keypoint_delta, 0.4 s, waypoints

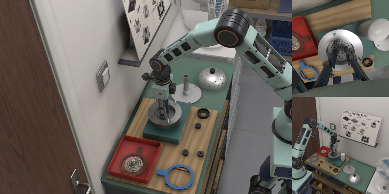R -21 1221 1147, 0 100 0, 32 0 95, 30. Base. Camera 2188, -6 70 71, 100 8 0

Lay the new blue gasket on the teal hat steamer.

R488468489500500501500500501
